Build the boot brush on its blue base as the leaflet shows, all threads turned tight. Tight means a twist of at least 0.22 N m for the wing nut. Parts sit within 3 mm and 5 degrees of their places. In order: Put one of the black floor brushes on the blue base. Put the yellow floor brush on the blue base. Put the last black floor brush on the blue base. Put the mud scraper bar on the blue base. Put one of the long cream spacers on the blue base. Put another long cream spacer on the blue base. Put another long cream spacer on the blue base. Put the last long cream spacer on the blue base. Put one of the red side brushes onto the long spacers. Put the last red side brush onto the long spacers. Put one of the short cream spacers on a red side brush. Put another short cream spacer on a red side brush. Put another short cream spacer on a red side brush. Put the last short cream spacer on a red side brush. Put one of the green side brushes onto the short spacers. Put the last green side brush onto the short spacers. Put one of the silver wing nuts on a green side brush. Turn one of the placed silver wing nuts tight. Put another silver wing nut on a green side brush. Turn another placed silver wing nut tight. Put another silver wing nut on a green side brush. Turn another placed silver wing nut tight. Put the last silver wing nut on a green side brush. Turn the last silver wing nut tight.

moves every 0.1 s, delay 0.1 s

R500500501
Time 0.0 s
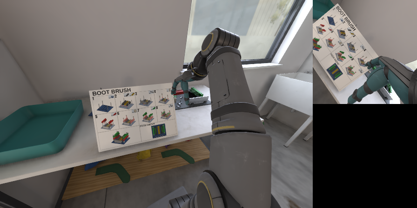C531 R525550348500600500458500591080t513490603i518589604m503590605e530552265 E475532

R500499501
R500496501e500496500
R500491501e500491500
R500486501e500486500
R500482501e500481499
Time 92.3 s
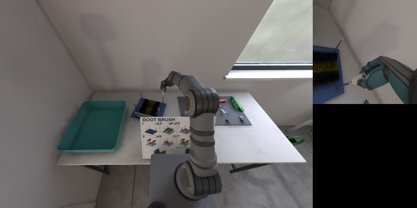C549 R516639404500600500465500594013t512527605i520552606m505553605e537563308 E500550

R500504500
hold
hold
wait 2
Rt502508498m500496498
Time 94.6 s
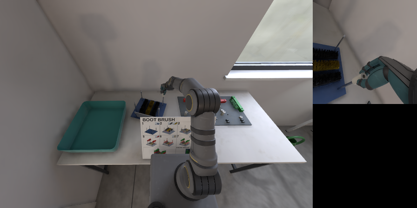C549 R516646404498600504465496594013t513527605i520552606m506553605e539565309 E500550

R504532502491500519500
R504530502489499523500t500508498
R504531502489499523500
R503534501492499518500
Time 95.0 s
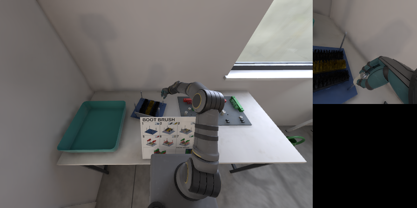C549 R516658404477597493466499594013t513527605i520552606m506553604e550574317 E500550

R502538500495500512500t500507498i500497499m499498500
R501538500t501508498i500496499
R501533500t501507498i500497499
R500521500500500501500t501506498
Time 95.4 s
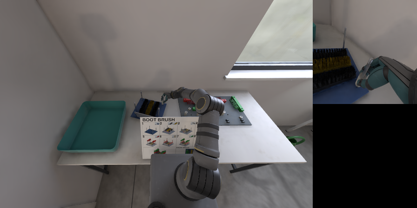C549 R516671404460590485465500594013t512527605i520552606m505553605e557588322 E500550

hold
hold
Rt500507498
Ri499496499m500497499
Rt500506499i499497499
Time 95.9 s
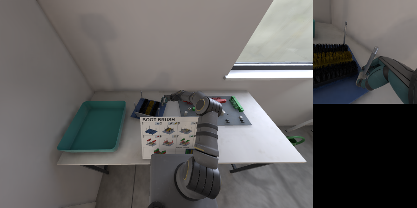C549 R516676404459590485465500594013t513527605i521552605m505553605e558592324 E500550

Rt500502500i500499500m500499500
Rt500499500i500501500m500501500
Rt500499500i500502500m500502500
Rt500498500i500502500m500502500
Rt500498500i500503500m500503500
Rt500494500i500507500m500506500
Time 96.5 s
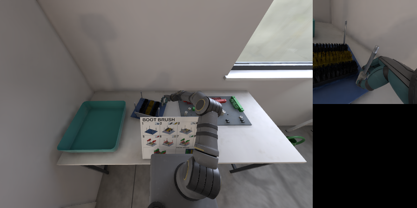C549 R516677404459590485465500594018t512525605i521554606m505556605e558592323 E500550

Rt500494500m500505500
Ri499504500m501502501
hold
hold
hold
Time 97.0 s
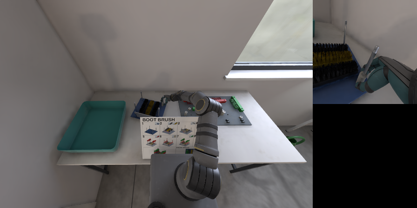C549 R516677404459590485465500594028t512519605i520560606m506560606e558592323 E500550

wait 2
R501490500
R501478500
R501464500
R500456499
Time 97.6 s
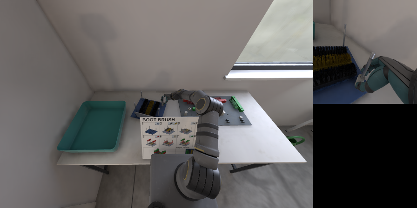C549 R516672404459590485465500594028t512519605i520560606m506560606e558589323 E500550

R500447499
R500443499
R501447500
R503456499500499499500
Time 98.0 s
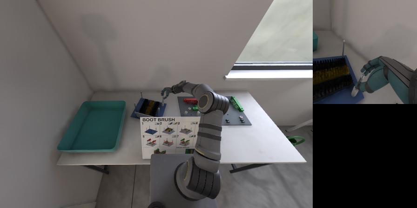C549 R516653404459590485465500594028t512519605i520560606m506560606e556578318 E500550

R510471495501495497500
R519485490502491495500
R529500484503487493500
R537511480504484491500
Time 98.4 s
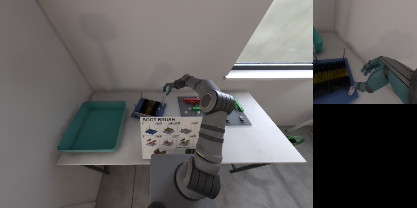C549 R521643401465592484459500591028t512519605i520560606m506560606e555572314 E500550

R543521476506481490500
R548526474508479489500
R549529473509478489500
R550530472509478489500e522503491
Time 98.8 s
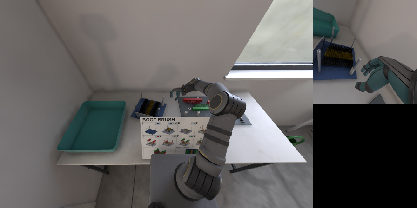C549 R538651392481597485438499578028t512519605i520560606m506560606e563572311 E500550

R549530472510478490500
R547530473510479491500
R541526477509482493500
R533521481507486494500
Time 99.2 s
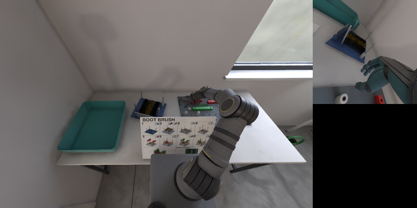C549 R558663382497600496417499556028t512519605i520560606m506560606e574574306 E500550

R520513489505491496500
R509506495
hold
hold
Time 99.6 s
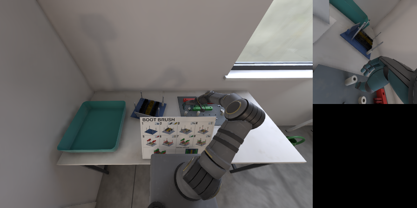C549 R563667379500600501413500549028t512519605i520560606m506560606e577576305 E500550

hold
hold
hold
R499499501
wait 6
R499510498499500500500
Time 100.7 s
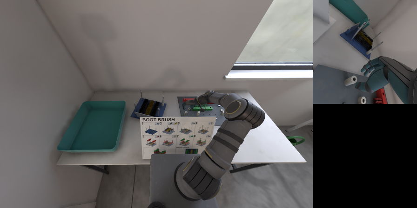C549 R563667379500600501413500550028t512519605i520560606m506560606e577576305 E500550

R498519496
R498524496
R499521498
R500513499
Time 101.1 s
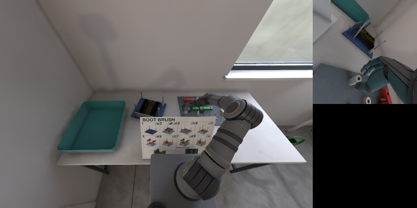C549 R562672378500600500413501550028t512519605i520560606m506560606e578578306 E500550

R500506500
hold
hold
hold
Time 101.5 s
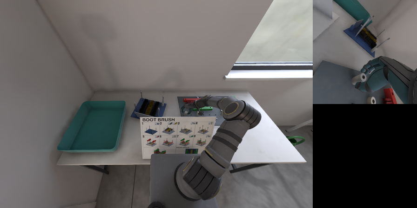C549 R562676378500600500413501550028t512519605i520560606m506560606e578580307 E500550

Rt500507500i500494500m500494500
hold
Rt500507500i500494500m500493500
Rt500506500i500494500m500493500
Rt500505500i500494500m500493500
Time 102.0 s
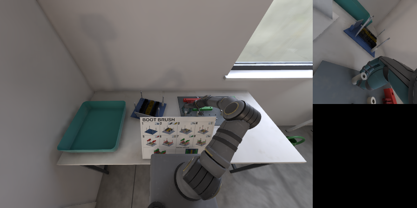C549 R562676378500600500413501550015t512525605i520554606m506553606e578580307 E500550

Rt500503499i500498499m500498499
Rt501508497i499497498m499498497
Rt501511496i499497498m499497497
Rt501510497
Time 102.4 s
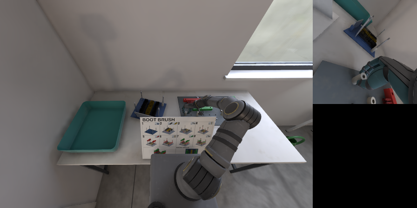C549 R562676378500600500413501550013t512526605i520553605m505551605e578580307 E500550

Ri499495499m500496499
Ri499494499
hold
hold
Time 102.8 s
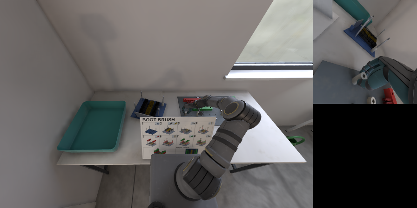C549 R562676378500600500413501550012t513527604i520553606m505551605e578580307 E500550

R500489500
R500477500
R500463500
R500454499
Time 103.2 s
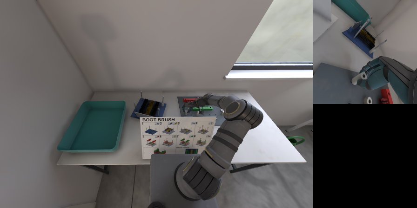C549 R562671378500600500413501550012t513527604i520553606m505551605e578578306 E500550

R500445500
R500442500
R494449499500501501500
R486459498499503501500
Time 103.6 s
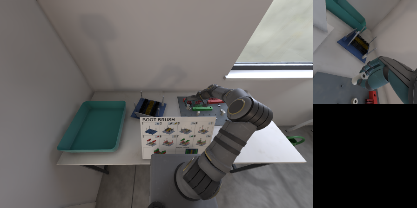C549 R562651378501600500413501550012t513527604i520553606m505551605e573568300 E500550

R471473497499505501500
R457484495500507500500
R444492494500510500500
R437494492500511500500
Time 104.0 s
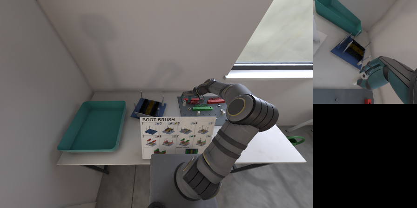C549 R550641376500600500417500556012t513527604i520553606m505551605e567561295 E500550

R433495492500512500500
R432495492500512500500
R434495492500512500500
R438496492500511501500
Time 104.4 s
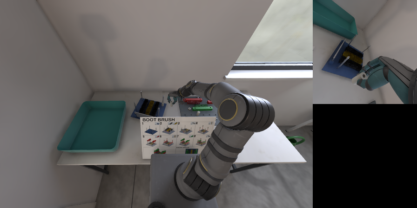C549 R525639373500600499427501568012t513527604i520553606m505551605e555554291 E500550

R449502493500509501500
R462508495500507501500
R479508498
hold
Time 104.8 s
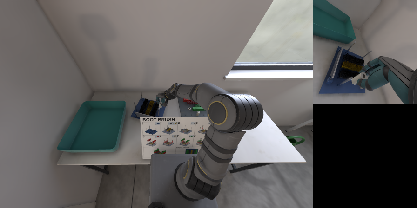C549 R508641371500600499435500576012t513527604i520553606m505551605e547552290 E500550

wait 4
R501500501
hold
hold
hold
